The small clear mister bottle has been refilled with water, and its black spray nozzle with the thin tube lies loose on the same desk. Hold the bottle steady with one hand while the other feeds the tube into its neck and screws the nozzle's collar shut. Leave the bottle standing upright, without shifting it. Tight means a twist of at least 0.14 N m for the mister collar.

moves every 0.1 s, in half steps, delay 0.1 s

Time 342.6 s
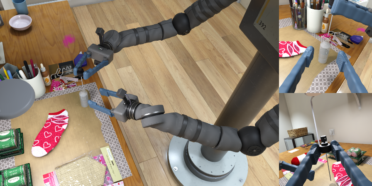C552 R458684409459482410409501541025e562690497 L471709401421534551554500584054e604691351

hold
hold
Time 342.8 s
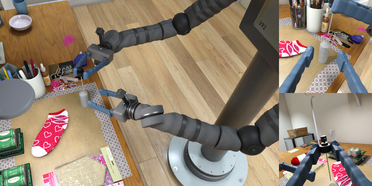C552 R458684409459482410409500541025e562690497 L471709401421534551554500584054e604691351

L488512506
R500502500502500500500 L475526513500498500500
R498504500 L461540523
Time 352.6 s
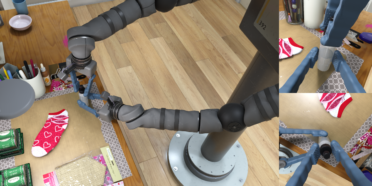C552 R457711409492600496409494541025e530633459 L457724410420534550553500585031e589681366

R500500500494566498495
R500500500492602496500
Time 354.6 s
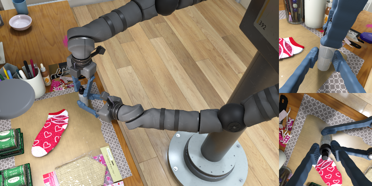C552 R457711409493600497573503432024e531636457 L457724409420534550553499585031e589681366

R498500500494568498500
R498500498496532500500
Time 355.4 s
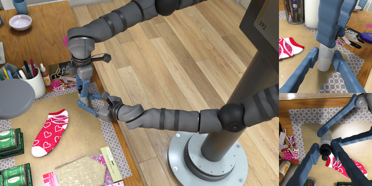C552 R457711409492600497549501413024e531636458 L457724409420534550553500585031e589681366

hold
R498500498500498500500
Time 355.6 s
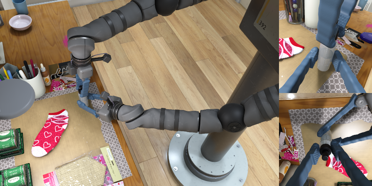C552 R457711409492600496549501413024e531636458 L457724409420534550553500585031e589681366

hold
hold
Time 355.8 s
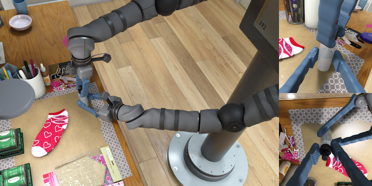C552 R457711409492600497549501413026e531636457 L457724409420534550553499585031e589681366

R500500500
hold
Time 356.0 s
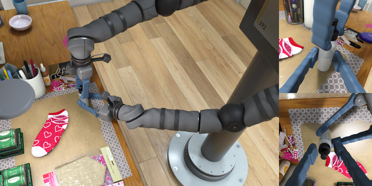C552 R457711409492600496549501413037e531636457 L457724410420534550553500585031e589681366

R500500502500490500500
R500500502504450502500
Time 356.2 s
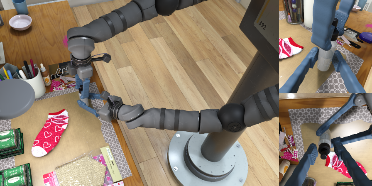C552 R457711409492600496550501414037e531636458 L457724410420534550553500585031e589681366

R500500500506408504500
R500500500510376504500
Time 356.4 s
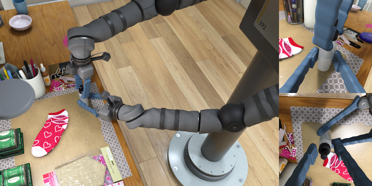C552 R457711409492600496561502421037e531636458 L457724410420534550553500585031e589681366

R498500500510362504500
R498500498512356504500
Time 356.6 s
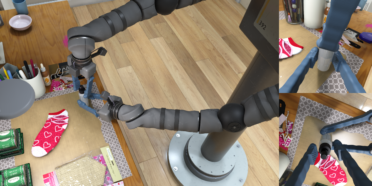C552 R457711409492600496589505456037e531636458 L457724410420534550553500585031e589681366

R500500500512354506500
R500500500512354506500
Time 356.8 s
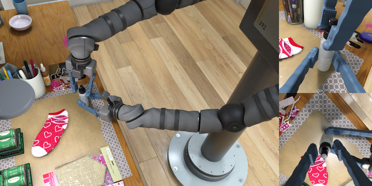C552 R457711409493600496600507495037e531635458 L457724410420534550553500585031e589681366

R500502502512354506500
R500500500512354504500
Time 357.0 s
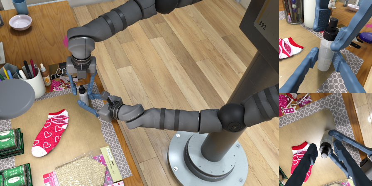C552 R457711409492600496593509535037e530635458 L457724410420534550553500585031e589681366

R500500500512354504500
R500500500512354504500
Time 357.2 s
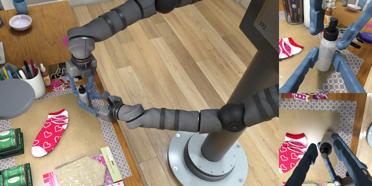C552 R457711409492600496572508569037e530634458 L457724410420534550553500585031e589681366

R500500500510354504500
R500500500510354504500
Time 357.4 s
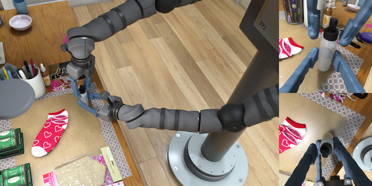C552 R457711409493600496538506592037e530634458 L457724410420534550553500585031e589681366

R498500500510354506500
R498500500512354506500
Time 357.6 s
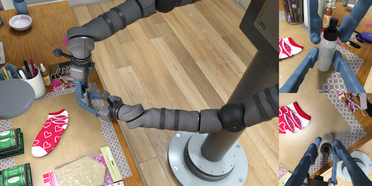C552 R457711409493600496499504600037e530633458 L457724410420534550553500585031e589681366

R500500500512354506500
R500500500512354506500
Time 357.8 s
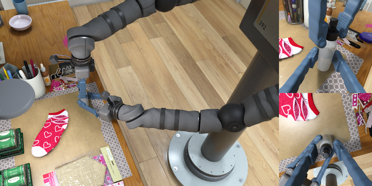C552 R457711409492600496459500591037e530633458 L457724410420534550553500585031e589681366

R500500500512354504500e500504500
R500500500512354504500
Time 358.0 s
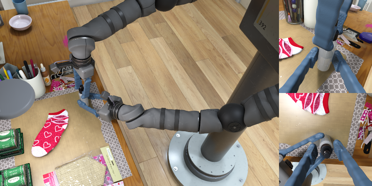C552 R457711409492600496426497568037e530633459 L457724410420534550553500585031e589681366

R500502498512354504500
R500502500512354504500
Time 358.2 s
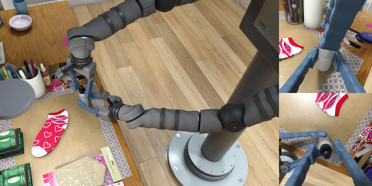C552 R457711409492600496406494533037e530633458 L457724410420534550553500585031e589681366

R500500500512354504500
R500500500510354504500
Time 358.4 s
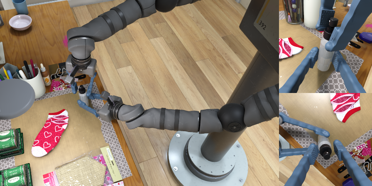C552 R457711409492600496401492493037e530633458 L457724410420534550553500585031e589681366

R500500500510364504500
R500500500506404504500
